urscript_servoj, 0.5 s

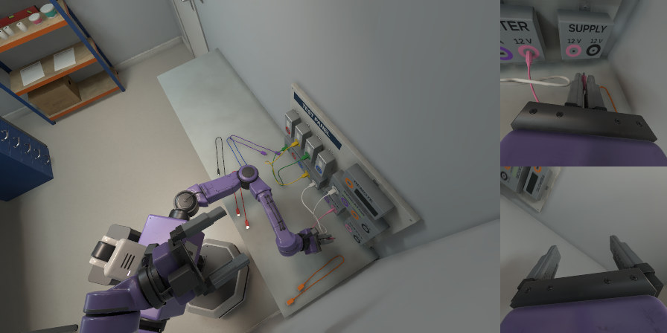R joints 157 1 105 32 89 82 -148, 406 61 785, 71 69 -16, -43 60 68, 94. L joints 77 44 101 101 -8 98 51, 671 229 119, 80 32 -50, 37 -93 0, 10. Torso joints 690. Base. Camera 510 -7 1235, -19 42 -89, 97 19 -12
servoj([2.7406, 0.0161, 1.8291, 0.5520, 1.5470, 1.4319, -2.5774]) # right
rq_move(0) # right
servoj([1.3356, 0.7632, 1.7675, 1.7712, -0.1363, 1.7110, 0.8905]) # left
rq_move(227) # left
set_torso([0.690])
set_base([0.000, 0.000, 0.0000])

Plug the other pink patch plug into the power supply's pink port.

servoj([2.7407, 0.0167, 1.8297, 0.5529, 1.5474, 1.4311, -2.5772]) # right
servoj([1.3869, 0.5569, 1.7014, 1.4129, -0.2314, 1.8769, 0.9506]) # left
rq_move(254) # left
set_base([0.000, 0.000, 0.0001])
